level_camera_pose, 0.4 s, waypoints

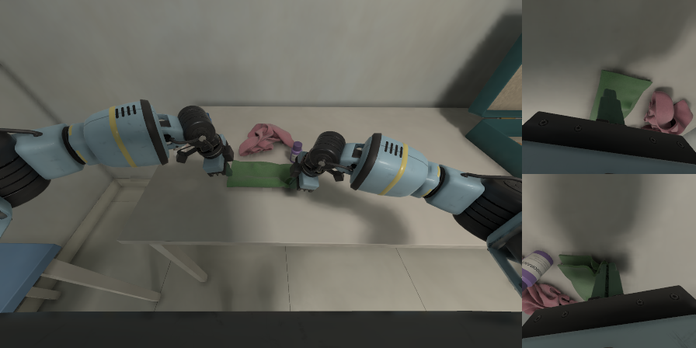R 112 475 369, -23 94 24, -4 24 -97, 2. L -107 427 382, 19 96 19, -3 -19 98, 0. Base. Head 0 49. Camera 501, 0 75 66, 100 0 0
R528619342477594524496524403002 L473607345519596519497481598000 B500500500 E500500

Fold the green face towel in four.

R528619342477594524496523403030
